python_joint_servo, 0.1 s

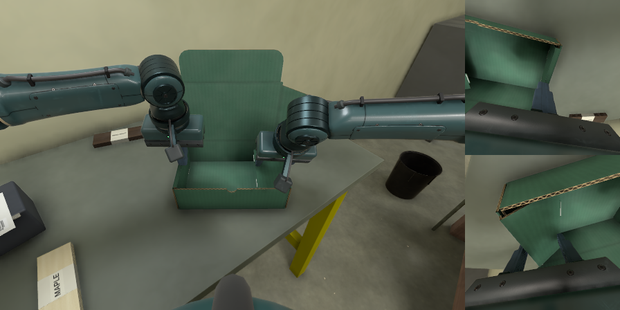R joints 96 36 -103 113 62 -69 84, 501 -96 66, 48 9 -87, -2 100 9, 58. L joints 95 33 -93 102 82 -85 70, 487 115 87, 21 2 -98, -1 100 2, 0. Torso joints 362. Base. Head 0 42. Camera 111 0 437, 75 0 -67, 0 -100 0
right.servo_j([1.676, 0.628, -1.792, 1.966, 1.091, -1.210, 1.469])
right.gripper.move(0.058)
left.servo_j([1.653, 0.582, -1.631, 1.788, 1.431, -1.490, 1.219])
left.gripper.move(0.000)
torso.move(0.362)
base.move(0.000, 0.000, 0.000)
head.move(0.001, 0.731)

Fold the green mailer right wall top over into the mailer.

right.servo_j([1.681, 0.555, -1.846, 1.977, 0.971, -1.309, 1.529])
right.gripper.move(0.048)
left.servo_j([1.635, 0.583, -1.643, 1.781, 1.418, -1.473, 1.215])
